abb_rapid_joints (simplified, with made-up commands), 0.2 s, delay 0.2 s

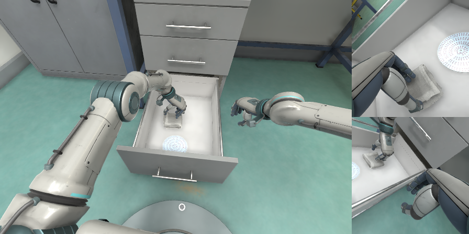R joints 132 51 35 114 -93 -28 44, 561 -151 276, 8 5 -100, 87 49 9, 33, tips 15 24 121, 21 71 123, 4 72 123, -12 72 120, -28 73 108. L joints 100 -1 4 45 43 -63 -79, 640 116 130, -4 20 -98, -13 97 21, 47, tips 9 6 122, 21 -57 122, 4 -55 123, -13 -51 120, -28 -54 107. Torso joints 140. Camera 124 14 789, 61 12 -79, 19 -98 0
T_ROB_R: MoveAbsJ [131.9,51.3,34.6,113.6,-93.2,-27.9,44.2], v10, fine, tool0;
T_ROB_R: g_MoveTo 32.7;
T_ROB_R: Set_thumb [15.1,23.8,121.5];
T_ROB_R: Set_index [20.9,71.3,122.9];
T_ROB_R: Set_middle [4.1,71.6,123.0];
T_ROB_R: Set_ring [-12.4,71.7,119.7];
T_ROB_R: Set_little [-27.6,73.4,107.8];
T_ROB_L: MoveAbsJ [99.5,-1.0,4.2,45.1,43.1,-63.3,-78.6], v10, fine, tool0;
T_ROB_L: g_MoveTo 47.4;
T_ROB_L: Set_thumb [8.7,6.3,121.9];
T_ROB_L: Set_index [21.1,-56.9,121.6];
T_ROB_L: Set_middle [3.8,-55.4,123.0];
T_ROB_L: Set_ring [-12.6,-51.1,119.7];
T_ROB_L: Set_little [-27.7,-53.8,107.0];
Set_torso [139.7];

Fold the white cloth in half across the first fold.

T_ROB_R: g_MoveTo 32.9;
T_ROB_R: Set_thumb [15.2,22.8,122.3];
T_ROB_R: Set_little [-27.5,73.6,108.1];
T_ROB_L: MoveAbsJ [101.9,1.7,7.0,51.6,44.1,-60.5,-85.3], v150, fine, tool0;
T_ROB_L: g_MoveTo 44.4;
T_ROB_L: Set_thumb [8.7,3.7,121.9];
T_ROB_L: Set_index [21.0,-56.7,121.8];
T_ROB_L: Set_middle [3.8,-55.6,122.6];
T_ROB_L: Set_ring [-12.7,-51.7,119.0];
T_ROB_L: Set_little [-27.6,-53.7,107.1];
